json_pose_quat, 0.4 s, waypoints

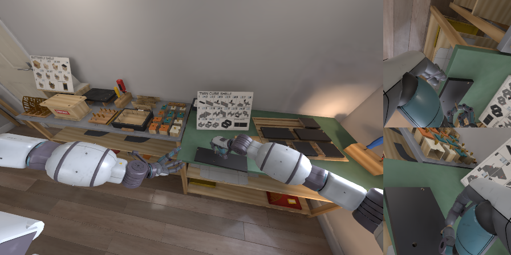R 643 -64 38, 7 5 -100, 77 64 8, 0, tips 25 46 132, 28 69 135, 8 56 79. L 498 145 144, 74 -67 0, 0 0 100, 119, tips 22 13 152, 30 -129 154, 5 -130 154. Base. Camera 131 14 754, 70 12 -71, 17 -99 0
{"right": {"position": [0.643, -0.064, 0.038], "rotation": [0.020, 0.424, 0.905, 0.037], "gripper": 0.000, "thumb": [0.025, 0.046, 0.132], "index": [0.028, 0.069, 0.135], "middle": [0.008, 0.056, 0.079]}, "left": {"position": [0.498, 0.145, 0.144], "rotation": [0.648, 0.646, 0.287, 0.285], "gripper": 0.119, "thumb": [0.022, 0.013, 0.152], "index": [0.030, -0.129, 0.154], "middle": [0.005, -0.130, 0.154]}, "base": [0.000, 0.000, 0.000]}

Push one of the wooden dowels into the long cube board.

{"right": {"position": [0.646, -0.063, 0.030], "rotation": [0.018, 0.425, 0.904, 0.038], "thumb": [0.026, 0.051, 0.130], "index": [0.029, 0.064, 0.133]}, "left": {"position": [0.498, 0.144, 0.144], "thumb": [0.021, 0.013, 0.152], "middle": [0.006, -0.130, 0.155]}, "base": [0.000, 0.000, 0.001]}
